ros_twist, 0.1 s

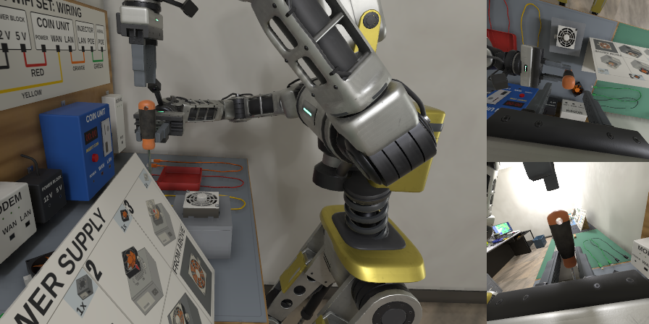R 440 -6 268, 0 100 -7, 100 0 0, 28. L 440 1 386, 0 0 -100, 0 100 0, 60. Base. Camera 263 622 447, -4 -94 -34, -100 2 6

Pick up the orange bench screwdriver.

right_twist: {linear: {x: 0.000, y: 0.000, z: 0.000}, angular: {x: 0.00, y: 0.00, z: 0.00}}
right_gripper: {position: 0.000}
left_twist: {linear: {x: 0.000, y: 0.000, z: 0.000}, angular: {x: 0.00, y: 0.00, z: 0.00}}
left_gripper: {position: 0.060}
cmd_vel: {linear: {x: 0.000, y: 0.000}, angular: {z: 0.00}}
